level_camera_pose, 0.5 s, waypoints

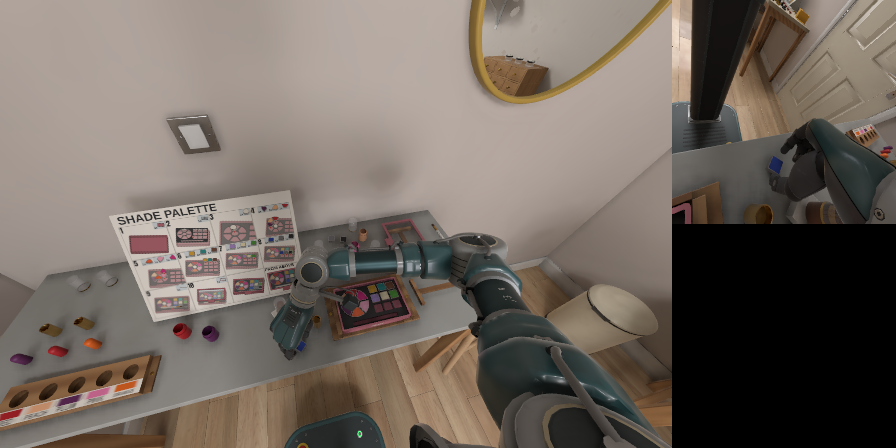R -90 599 169, -1 100 0, -53 0 -85, 20, tips 15 22 124, 15 72 126, 7 44 74, -10 40 66, -21 39 59. Base. Camera 628, 0 72 69, 100 0 0
R477650292499600500447500415020t500500500i500500500m500500500r500500500l500500500 B500500500

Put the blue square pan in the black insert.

R477654292499600500448500415020
